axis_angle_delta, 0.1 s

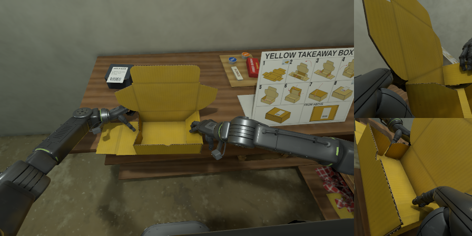R 424 -121 875, 7 6 -100, 81 58 9, 81, tips 12 -8 103, 20 89 104, 5 95 104, -8 34 56, -18 33 50. L 547 119 858, -12 -75 -65, -55 59 -59, 81, tips 21 8 104, 21 -90 104, 5 -90 106, -8 -33 56, -17 -32 51. Base. Head -5 53. Camera 123 -6 1420, 60 -5 -80, -8 -100 0

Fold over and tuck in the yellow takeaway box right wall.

right position: 0.9 -1.2 -0.6; rotation: 0.16 -0.20 0.97 13.5; gripper: 7.4; thumb: 0.1 -0.2 0.0; index: 0.0 -0.1 0.0; middle: -0.2 -1.2 0.2; ring: 0.0 0.0 0.0; little: 0.1 0.0 0.0
left position: -0.2 -0.3 -0.9; rotation: -0.49 -0.86 -0.13 1.5; gripper: 8.0; thumb: -2.0 1.1 -0.7; index: -0.1 0.1 0.0; middle: 0.0 -0.1 0.0; ring: 0.0 0.0 0.0; little: 0.0 0.0 0.0
base: 0.0 0.0 0.0
